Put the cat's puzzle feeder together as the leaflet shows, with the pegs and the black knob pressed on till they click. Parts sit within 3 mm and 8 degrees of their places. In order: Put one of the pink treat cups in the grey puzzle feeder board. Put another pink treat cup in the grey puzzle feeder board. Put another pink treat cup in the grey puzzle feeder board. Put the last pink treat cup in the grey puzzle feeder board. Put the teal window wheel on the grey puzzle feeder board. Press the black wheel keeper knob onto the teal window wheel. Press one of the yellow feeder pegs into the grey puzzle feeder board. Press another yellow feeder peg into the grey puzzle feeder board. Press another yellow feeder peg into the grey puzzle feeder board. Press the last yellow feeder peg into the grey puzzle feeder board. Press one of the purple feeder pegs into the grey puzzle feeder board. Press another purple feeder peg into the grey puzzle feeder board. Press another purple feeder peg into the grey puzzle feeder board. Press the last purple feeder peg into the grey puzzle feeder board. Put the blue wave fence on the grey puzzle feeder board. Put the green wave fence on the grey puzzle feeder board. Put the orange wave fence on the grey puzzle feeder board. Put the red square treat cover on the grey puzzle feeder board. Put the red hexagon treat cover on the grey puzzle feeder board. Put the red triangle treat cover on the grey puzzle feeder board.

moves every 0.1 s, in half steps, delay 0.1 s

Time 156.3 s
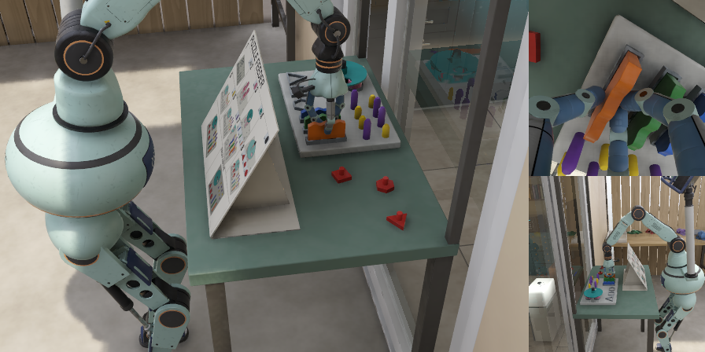C538 R530720578498600493490507599013t500478647i511505644m493506645e473595574

Rt500501500m490505502
hold
Rm499500500
hold
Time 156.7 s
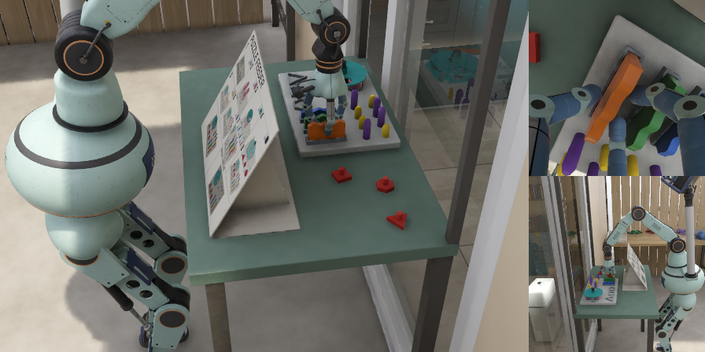C538 R530720577498600493490507599031t500476647i520511646m480512647e473595574

hold
R500480500
R499460498t500504499i497499500m503498500
R502456487i496498499m504498499
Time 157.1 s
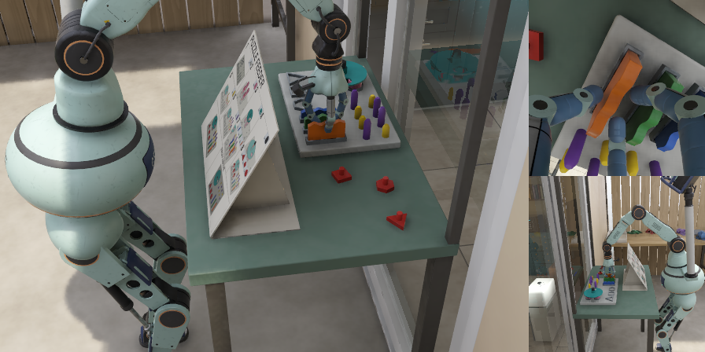C538 R530717577498600493490507599031t500477647i520511646m480512646e472594574

R507462470502500499500t500503500i498499500m502499500
R515482444504500499500t500504499i496498498m504497498
R520506421504500499500t500499500i501501500m499500500
R522528410504500499500t500499501i501500501m499500501
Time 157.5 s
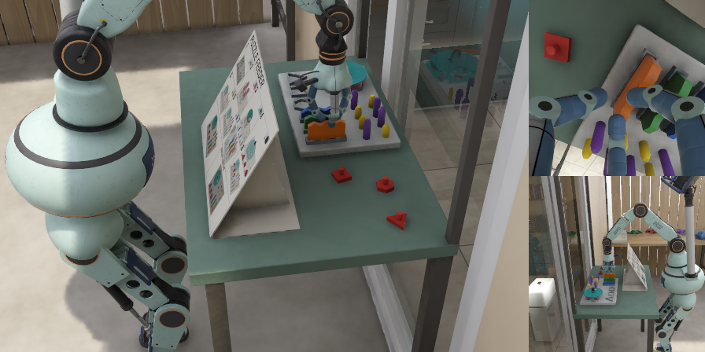C538 R532711568499600495490505599021t500482646i516509645m484509645e469590570

R521538413506500498500
R519536426506500498500i500500501
R517532437504500499500
R510530461
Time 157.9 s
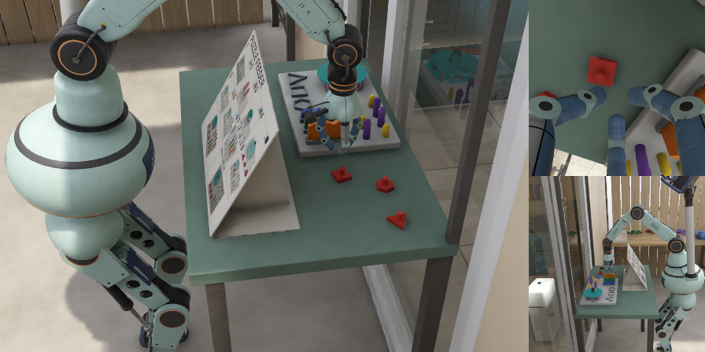C538 R537718551499600499490501600025t500480647i518510647m482510647e474596560

R504528482
R502516495
hold
hold
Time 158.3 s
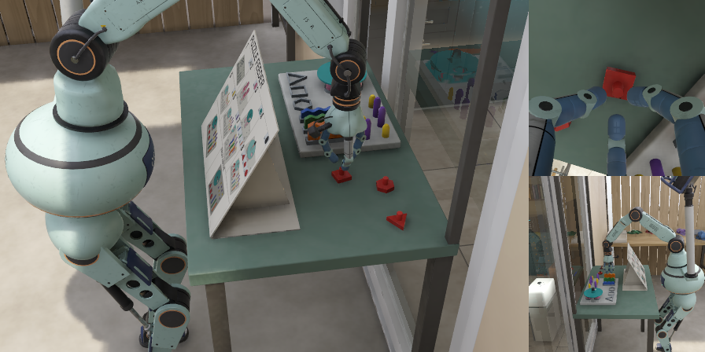C538 R538723547500600500490500600024t500480647i517510647m482510647e477600557

R497510499
R496522499t500506500i496497500m505498500
R498528501
R498528501t500506500i495497500m505497500
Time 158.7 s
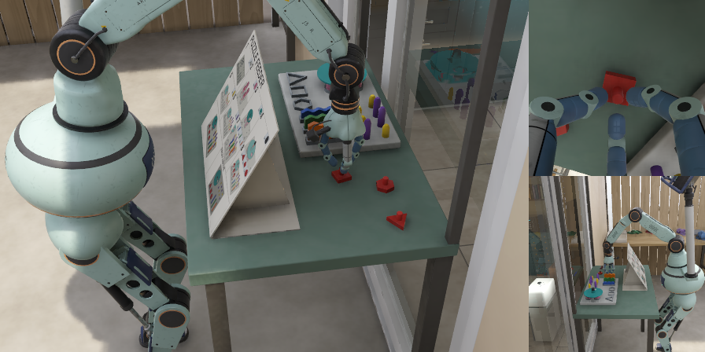C538 R537726547500600499490501600020t500483647i516509647m484509647e478601556

R500518500t500506500i495498500m505497500
Rt500506500i495498500m505497500
Ri497499500m503498500
Rt500504497i495497497m505497497
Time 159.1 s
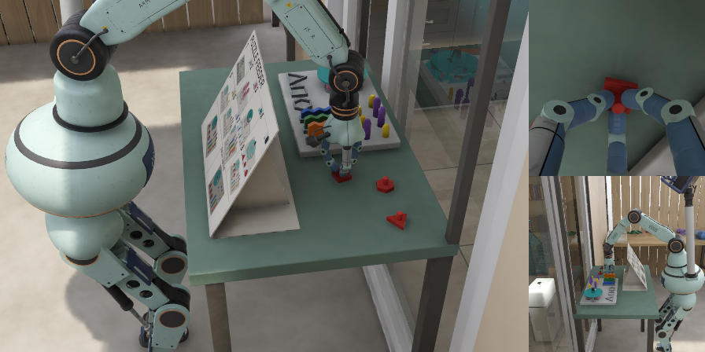C538 R537729547500600499490501600010t500489648i512507648m488507648e479603556

Rt500507495i491494494m510494494
Rt500510494i487492492m513492492
R498498501i488493493
R498478505m512493493
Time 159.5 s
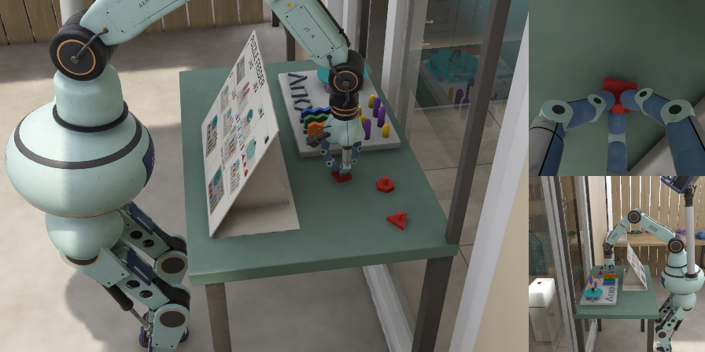C538 R537729547500600499490501600008t500489647i511506647m489506647e479603556

R498454511
R491434530503504501500
R484424552503506503500
R482422570503508503500
